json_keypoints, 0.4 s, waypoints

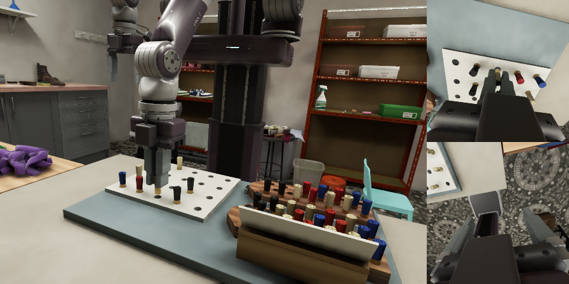R 318 -202 248, 0 0 -100, 0 -100 0, 94. L 538 80 67, 1 0 -100, 1 -100 0, 13. Base. Camera 915 362 270, -88 -39 -25, -42 91 6
{"right": {"points": [318.2, -201.6, 368.2, 317.9, -144.7, 248.2, 317.9, -258.7, 248.2]}, "left": {"points": [537.2, 79.7, 187.4, 538.2, 62.8, 67.4, 537.9, 96.2, 67.3]}, "base": [0.0, 0.0, 0.000]}

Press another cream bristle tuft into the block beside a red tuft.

{"right": {"points": [317.7, -201.8, 368.2, 317.6, -144.9, 248.2, 317.6, -258.9, 248.3]}, "left": {"points": [510.4, 125.6, 238.2, 511.0, 115.4, 118.3, 510.8, 135.4, 118.2]}}
